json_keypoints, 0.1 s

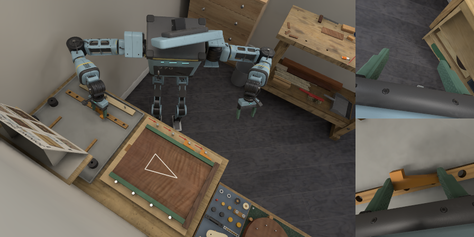R 393 -462 72, 20 -13 -97, -58 -82 -1, 79. L 438 447 138, 42 7 -90, 17 -98 0, 90. Base. Camera 1068 -93 1267, -47 9 -88, 3 100 9
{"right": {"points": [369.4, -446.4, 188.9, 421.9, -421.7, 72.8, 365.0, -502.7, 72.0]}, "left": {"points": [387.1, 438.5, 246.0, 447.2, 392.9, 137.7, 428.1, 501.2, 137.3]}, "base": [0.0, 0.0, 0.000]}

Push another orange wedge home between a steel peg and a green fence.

{"right": {"points": [383.3, -418.8, 206.9, 434.9, -402.9, 90.8, 370.4, -464.8, 88.1]}, "left": {"points": [387.7, 438.5, 245.6, 447.7, 392.9, 137.2, 428.6, 501.2, 136.8]}, "base": [0.0, 0.1, 0.000]}
